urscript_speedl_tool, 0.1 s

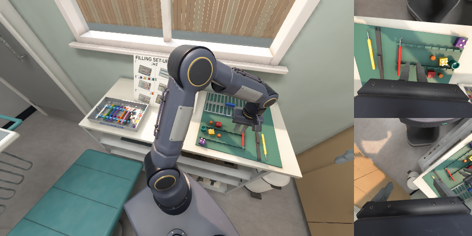R 449 312 68, 0 100 0, -62 0 78, 110. L 302 525 338, 0 100 0, -97 0 26, 17. Base. Head 52 52. Camera 621, 0 78 62, 100 0 0

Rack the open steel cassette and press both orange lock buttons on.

speedl(in_tool([0.000, 0.000, 0.000, 0.00, 0.00, 0.00]), a=5) # right
rq_move(0) # right
speedl(in_tool([-0.011, -0.282, 0.003, 0.00, 0.00, 0.00]), a=5) # left
rq_move(216) # left
set_base([0.000, 0.000, 0.00])
set_head([0.00, 0.00])
